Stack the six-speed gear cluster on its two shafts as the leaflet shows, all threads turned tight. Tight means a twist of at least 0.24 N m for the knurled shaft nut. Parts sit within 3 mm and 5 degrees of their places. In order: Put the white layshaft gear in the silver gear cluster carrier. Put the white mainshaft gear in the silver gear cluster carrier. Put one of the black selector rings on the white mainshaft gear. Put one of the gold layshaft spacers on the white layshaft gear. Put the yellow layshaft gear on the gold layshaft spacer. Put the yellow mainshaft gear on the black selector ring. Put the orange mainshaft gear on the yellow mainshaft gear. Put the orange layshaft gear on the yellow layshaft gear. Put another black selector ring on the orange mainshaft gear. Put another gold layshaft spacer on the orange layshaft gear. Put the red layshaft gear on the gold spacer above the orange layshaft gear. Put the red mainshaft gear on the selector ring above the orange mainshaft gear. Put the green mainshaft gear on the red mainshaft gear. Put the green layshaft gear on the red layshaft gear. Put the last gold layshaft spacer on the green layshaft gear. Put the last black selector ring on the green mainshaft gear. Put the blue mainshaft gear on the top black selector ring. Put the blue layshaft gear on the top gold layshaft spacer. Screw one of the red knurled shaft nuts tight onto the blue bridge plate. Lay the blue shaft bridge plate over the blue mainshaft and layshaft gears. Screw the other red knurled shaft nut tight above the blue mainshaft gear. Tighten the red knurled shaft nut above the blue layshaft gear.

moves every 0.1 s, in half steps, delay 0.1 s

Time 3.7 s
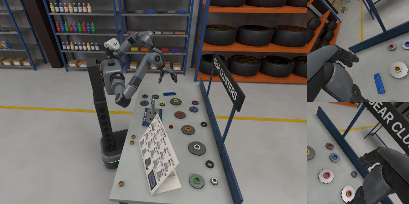C536 R526648532501600500595499532096t517487622i529606624m506607625r482607621e448663488 L510646622500600500405501467096t517513622i529394623m506393625r482393621e445615691

hold
R500494500 L500494500
R500480500e500480500 L500480500e500482500
R498466501e500466500 L498466501e500464500
R498460501e500460500 L498460501e500458500
R498462501e499462498 L498464501e501462502
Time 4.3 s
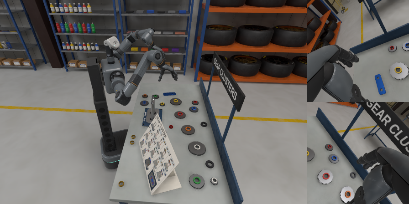C536 R526643532501600500595499532096t517487622i529606624m506607625r482607621e448659488 L510641622500600500405500467096t517513622i529394623m506393625r482393621e445611691

R500474500e499474498 L500476500e501472502
hold
hold
L500498500
hold
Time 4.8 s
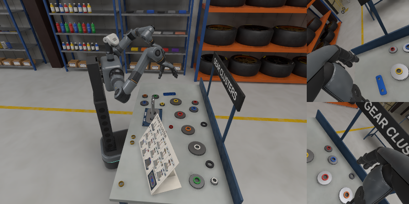C536 R526639532501600500595499532096t517487622i529606624m506607625r482607621e448653488 L510637622500600500405500467096t517513622i529394623m506393625r482393621e445606691

hold
hold
L499504498497500502500
L497510492492500506500
L491518487486498507500
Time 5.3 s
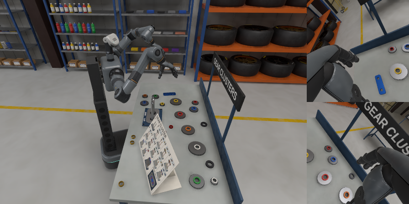C536 R526638532501600500595499532096t517487622i529606624m506607625r482607621e448653488 L510637621499600498406499467096t517513622i529394623m506393625r482393621e445606691

L486524478481498511500e503510508
L481530472472496516500e502512511
L475532466466494520500e507518514
L471534459462492525500e509524518
L466532456456488532500e511528519
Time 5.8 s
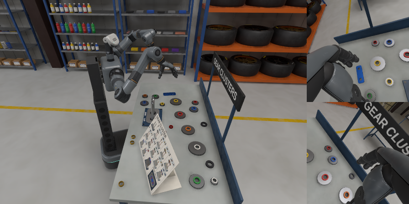C536 R526638532501600500595499532096t517487622i529606624m506607625r482607621e448653488 L504645613485595474409477467096t517513622i529394623m506393625r482393621e446610694

L461526452451482538500e510534522
L458516448445478544500e509538525
L458506448441472552500e509542528
L461494452439468560500e506544530
L470482458440462569500e506548530
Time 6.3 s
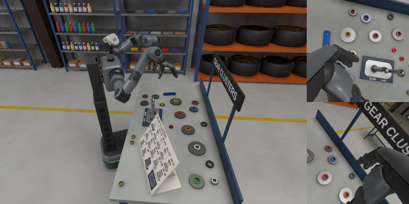C536 R526638532501600500595499532096t517487622i529606624m506607625r482607621e448653488 L493648597463558428436428474096t517513622i529394623m506393625r482393621e449619700

L482468466440458576500e502550532
L499452477441454580500e498550533
L518440491441450588500e492548534
L537430509442448589500e486544536
L559422531443448591500e479540538
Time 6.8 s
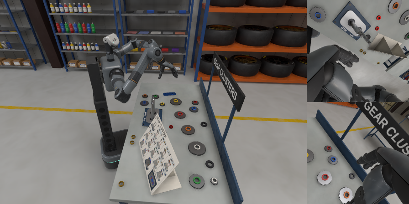C536 R526639532501600500595499532096t517487622i529606624m506607625r482607621e448653488 L493633589487486402509401513096t517513622i529394623m506393625r482393621e449631709

L575416556441446592500e470534542
L588416578442446589500e463524542
L594420601444446585500e457516540
L594430623443444584500e448510542
L588448643441444585500e441506542
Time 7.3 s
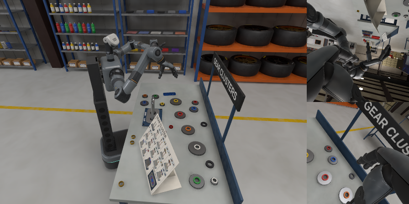C536 R526638532501600500595499532096t517487622i529606624m506607625r482607621e448653488 L518610610561458432552456574096t517513622i529394623m506393625r482393621e440638719

L580474660441446588500e436508540
L567502674438446591500e429506538
L551534682436444595500
L529566680436446598500
L504590668433448595500
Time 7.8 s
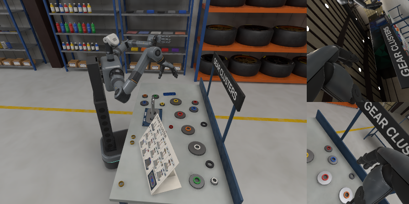C536 R526639532501600500595499532096t517487622i529606624m506607625r482607621e448653488 L538613658599512488506539592096t517513622i529394623m506393625r482393621e422639730

L480602650434446592500e428512519
L461606629438448587500e431504512
L444606611442450579500e432496507
L433598590448450573500e437494503
L427588570453452567500e447492499
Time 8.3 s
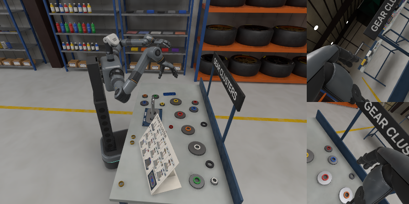C536 R526638532501600500595499532096t517487622i529606624m506607625r482607621e448653488 L528644695560580499428554543096t517513622i529394623m506393625r482393621e402640735

L424576555459458558500e452488496
L427564542467462551500e458488494
L433554530473466547500e467486493
L441544523478470539500e474490493
L451532516482476531500
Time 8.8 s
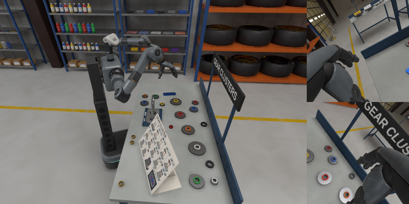C536 R526639532501600500595499532096t517487622i529606624m506607625r482607621e448653488 L507663707517597482401516496096t517513622i529394623m506393625r482393621e388637734

L459524510488482525500
L471514507492486517500
L483508504497492509500
hold
hold
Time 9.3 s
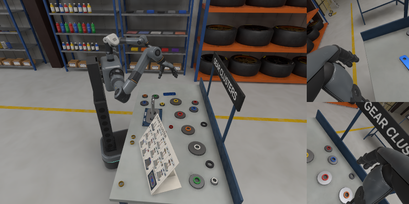C536 R526638532501600500595499532096t517487622i529606624m506607625r482607621e448653488 L498668709503597474402498481096t517513622i529394623m506393625r482393621e384635732

L502500499
hold
hold
Lm500505500r500501500
Lm500529496r502518501
Lm500553478r504548490
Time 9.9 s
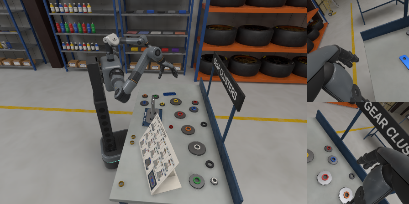C536 R526638532501600500595499532096t517487622i529606624m506607625r482607621e448653488 L498668709503597475402498482096t517513622i529394623m506397625r482394621e384635732

Li500501500m500553461r505562462
Lm500532457r503546450
Lm500511472r501519461
Lm500501489
Lm500501496r500501494
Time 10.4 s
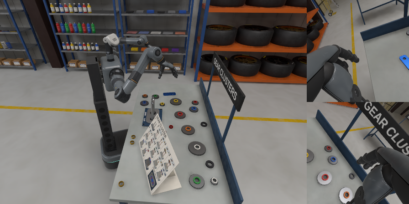C536 R526638532501600500595499532096t517487622i529606624m506607625r482607621e448653488 L498668709503597475402498482071t517513622i529395624m506456577r487461573e384635732

Lr500499496
Rm500495500r500499500 Lr500499496
Rm500471496r502482501 Lr500499498
Rm500447478r504452490
Ri500499500m500447461r505438462
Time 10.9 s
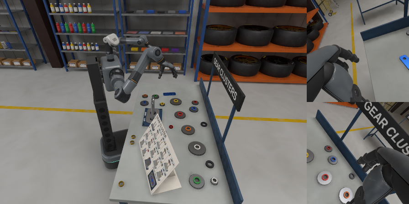C536 R526638532501600500595499532093t517487622i529606624m506588623r483595622e448653488 L498668709503597475402498482071t517513622i529395624m506456575r487460567e384635732

Rm500468457r503456451
Rm500489472r501482462
Rm500499489r500497480
Rm500499496r500500492
R498500501r500500495 L500502500
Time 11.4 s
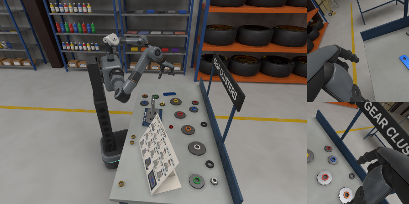C536 R526638532501600500595499532071t517487622i529605624m506545577r487540570e448653488 L498668709503597475402498482071t517513622i529395624m506456575r487460567e384635732

R493502512501498502500 L509516506
R485502524504496502500 L521536513499500503500
R480504535504496502500 L535556520502498503500
R477504544505494504500 L545572525503498505500
R474504551509490506500 L551582526503498505500
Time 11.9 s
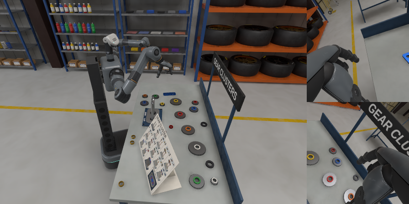C536 R522639538499600502594500535071t517487622i529605624m506544575r487540567e449654488 L504678712501597476402497481071t517513622i529395623m506456575r487460567e388639734

R469506554510488508500 L552586528505496504500
R466506557510488508500 L553588529506496506500
R465506559511488509500 L555588528506498506500
R468506560511488509500 L555588528505498504500
R470506556508490509500e497488499 L554588531505496504500
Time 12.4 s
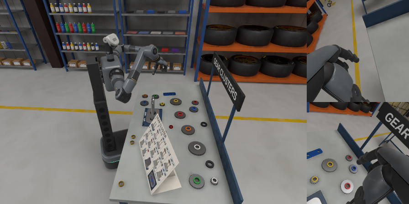C536 R513641554491599511589503545071t517487622i529605624m506544575r487540567e450654489 L518701720496598479403492479071t517513622i529395623m506456575r487460567e405653736

R471504550507490507500 L554590531506496506500
R474506544506492506500 L555586528508496504500
R478504536506494506500 L552582528507496503500
R483504528 L548576526504498502500
R489502517503498501500 L538560521504498502500
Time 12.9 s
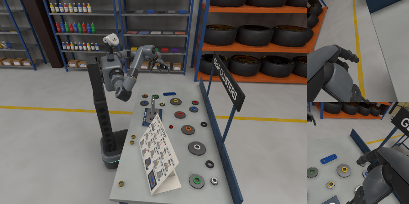C536 R506642567484598515585505552071t517487622i529605624m506544575r487540567e450651489 L533725728491598483404487475071t517513622i529395623m506456575r487460567e421667731

L527542516
L516522509
hold
hold
hold
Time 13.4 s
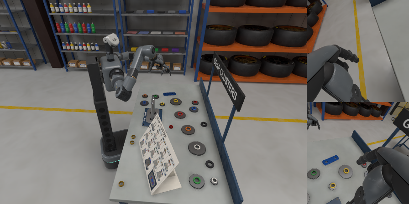C536 R505643568485597516585505553071t517487622i529605624m506544575r487540567e450651489 L538733731491598485404487475071t517513622i529395623m506456575r487460567e429672727

hold
B500500496
B500500487
B500500476
L502498496 B500500466
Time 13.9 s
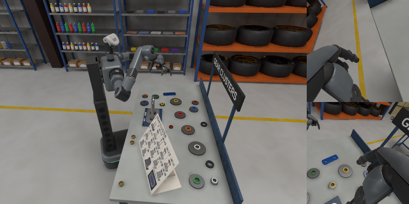C536 R504642566485597516586505551071t517487622i529605624m506544575r487540567e449651489 L541733728491598485404487476071t517513622i529395623m506456575r487460567e431672726

R499500496 B499500458
R499500496 B499500450
B500500443
L501500497500502500500 B500500437
B499500432
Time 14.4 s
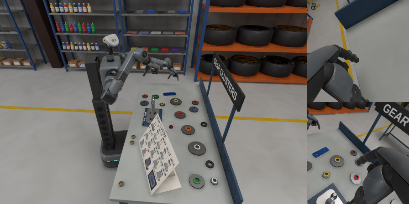C536 R495642546488597519594505534071t517487622i529605624m506544575r487540567e428651481 L561733698488598487401487495071t517513622i529395623m506456575r487460567e451672718

R499500498 B499500427
B499500422
B499500420
B500500419
L500498500 B500500420
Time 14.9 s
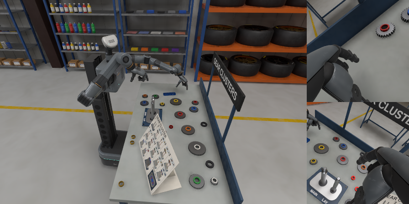C536 R473642519494597522600505506071t517487622i529605624m506544575r487540567e392651476 L580733646485598491404487524071t517513622i529395623m506456575r487460567e479672697

B499500422
B499500424
B499500428
B499500432
L499500503 B500500439
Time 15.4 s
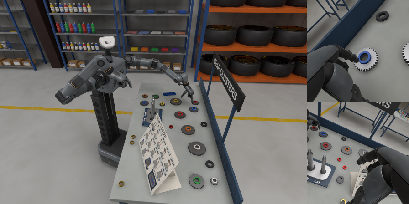C536 R444642499501597522597505477071t517487622i529605624m506544575r487540567e354651481 L583733590483598496415487551071t517513622i529395623m506456575r487460567e502672667

B500500446
R503500501 B500500454
B499500462
L499500503 B500500471
L501500504 B500500480
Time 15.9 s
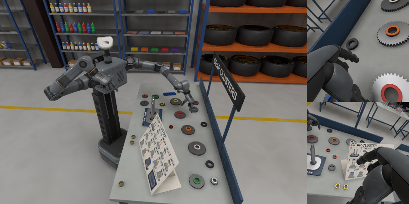C536 R424643491505597522591505460071t517487622i529605624m506544575r487540567e330651492 L577733555482598499425487565071t517513622i529395623m506456575r487460567e512672645

B500500490
R504500502 L502502503500498500500 B503500493
B515500485
L501502497 B530499468
B543498453
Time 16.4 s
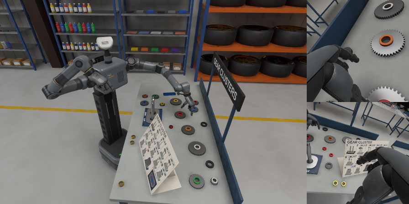C536 R420642489506598521589504454071t517487622i529605624m506544575r487540567e326651493 L577732544483599499428488569071t517513622i529395623m506456575r487460567e516672637

R508506483 L503508483501502502500 B551497445
B553497445
B549498451
R493496507500500500500 L497494507 B539499461
R495496511 B526499474
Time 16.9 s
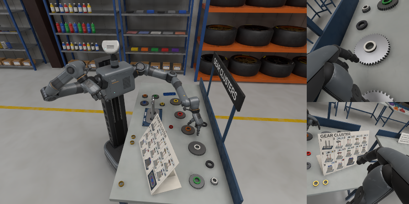C536 R417643464510597521578505438071t517487622i529605624m506544575r487540567e324651490 L581734487482598504444487582071t517513622i529395623m506456575r487460567e539672593

L499494510 B511500488
L499496510
R497496509
hold
L501500497
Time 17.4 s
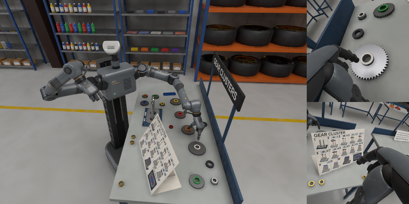C536 R415642462511597520576505435071t517487622i529605624m506544575r487540567e324651489 L580733480483598504447487584071t517513622i529395623m506456575r487460567e544672582

hold
hold
hold
hold
hold
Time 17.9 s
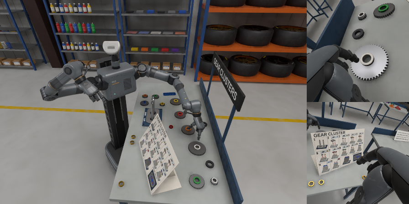C536 R416642461511597520576505435071t517487622i529605624m506544575r487540567e324651489 L581733480483598504447487584071t517513622i529395623m506456575r487460567e544672582

L497512488
L493524476
L491534472
L491538472500502500500
L494540480
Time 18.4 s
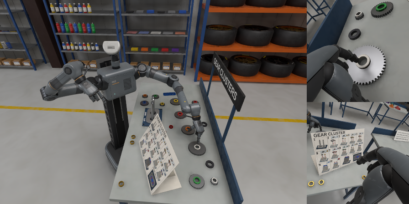C536 R416642461511597520576505435071t517487622i529605624m506544575r487540567e324651489 L579739475482598504447487584071t517513622i529395623m506456575r487460567e542674577

L496538491
L499532498
L500522500
L500512500
hold
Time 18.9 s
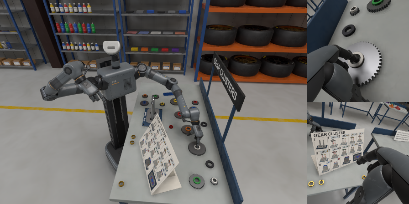C536 R416642461511597520576505435071t517487622i529605624m506544575r487540567e324651489 L578747472482598504448487584071t517513622i529395623m506456575r487460567e539679573

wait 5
L501498502
hold
hold
hold
L491500504
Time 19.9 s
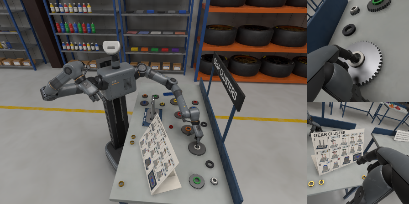C536 R416642461511597520576505435071t517487622i529605624m506544575r487540567e324651489 L579747473482598504448487584071t517513622i529395623m506456575r487460567e539679573

L482500509
L475500517
L466500520
L455500523
L448498527i499507503
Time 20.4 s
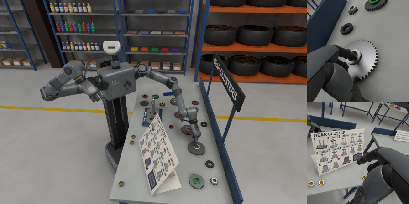C536 R416643461510597520576505435071t517487622i529605624m506544575r487540567e324651489 L574747476483598504447487584074t517513622i530389621m506456575r487460567e541679579

L445498529i499508503e508494545
L443498530i499510504e509490542
L442500532i499510504
L443500533i499510503
L443500533i499510503
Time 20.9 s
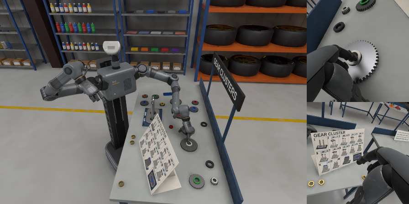C536 R416643461510597520576505435071t517487622i529605624m506544575r487540567e324651489 L561747483483598504447488584073t517513622i529391622m506456575r487460567e543678590

L442500532i499510503
L445500529
L448500527
L453500524
L461500521
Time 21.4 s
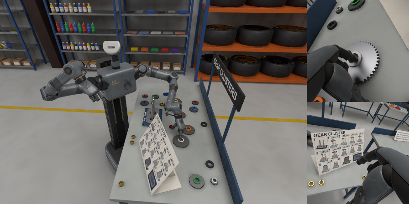C536 R416642461510597520576505435071t517487622i529605624m506544575r487540567e324651489 L547747491483598504447488584071t517513622i529396624m506456575r487460567e543678599

L471500517i499507502
L476500511i499508502
L492498503
L504494495i499509502
L507484496i499508502
